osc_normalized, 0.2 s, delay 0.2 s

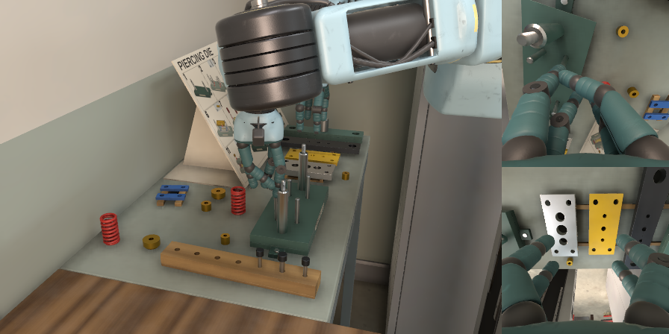R 343 -172 936, 0 0 -100, 1 -100 0, 69, tips 19 -43 131, 19 43 131, -19 43 131, -19 -43 131. L 382 118 910, 0 0 -100, 96 27 -1, 0, tips 19 -22 123, 19 -31 140, -19 -10 139, -19 10 140. Base. Camera 166 850 1273, 28 -87 -40, -95 -30 -1

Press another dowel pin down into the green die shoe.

[0.000, 0.000, 0.000, 0.000, 0.000, 0.000, -0.25, 0.000, 0.000, 0.000, 0.000, 0.000, 0.000, 0.000, 0.000, 0.000, 0.000, 0.000, 0.000, -0.006, 0.000, -0.022, 0.000, 0.000, 0.000, 1.00, 0.000, 0.000, 0.000, 0.000, 0.029, -0.013, 0.000, 0.000, 0.000, 0.000, 0.000, 0.000, 0.000, 0.000, 0.000]
